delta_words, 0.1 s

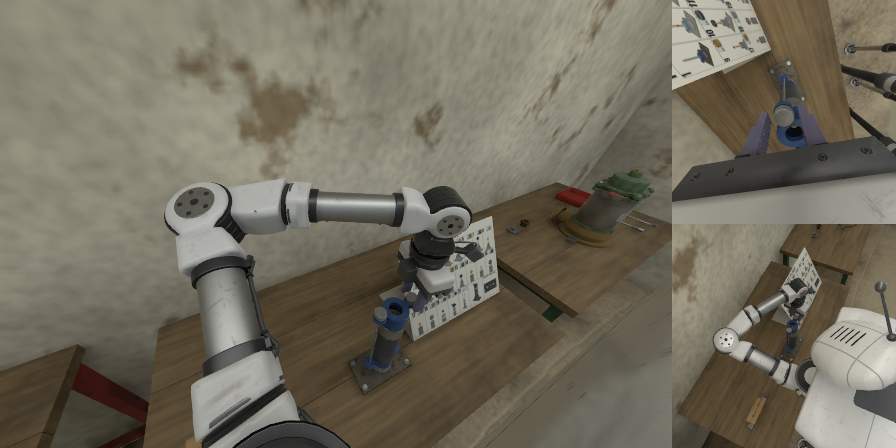R 167 424 288, 0 100 0, 26 0 -97, 39. Base. Camera 735, 0 61 79, 100 0 0

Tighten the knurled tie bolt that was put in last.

R right 0 ccw 29 B500500500
